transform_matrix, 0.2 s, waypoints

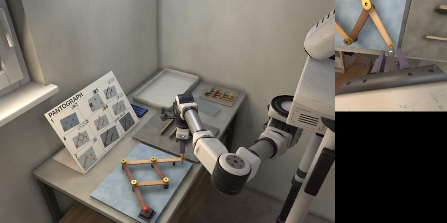R 589 94 115, 0 0 -100, 34 -94 0, 33. Camera 227 890 928, 39 -71 -59, -87 -48 1
matrix: 0.939 0.344 0.000 0.589 0.344 -0.939 0.003 0.094 0.001 -0.002 -1.000 0.115; gripper: 0.033

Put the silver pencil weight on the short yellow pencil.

matrix: 0.939 0.345 0.000 0.585 0.345 -0.939 0.002 0.094 0.001 -0.002 -1.000 0.153
